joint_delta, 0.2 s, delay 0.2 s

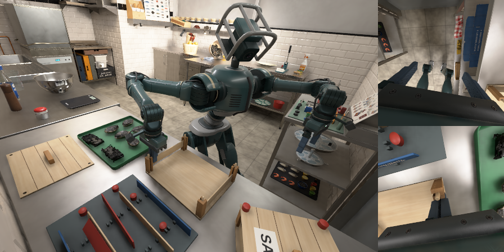R joints 86 136 -89 131 -89 87 71, 136 -505 63, 0 0 -100, -97 -24 0, 3. L joints 99 19 -86 89 -82 97 -109, 463 36 153, 0 0 -100, 0 -100 0, 110. Torso joints 378. Base. Camera 636 -716 543, -69 52 -51, 56 82 8

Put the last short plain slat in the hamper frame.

R517496441499459471503497 L495501497503496495501500 T505 B500500500
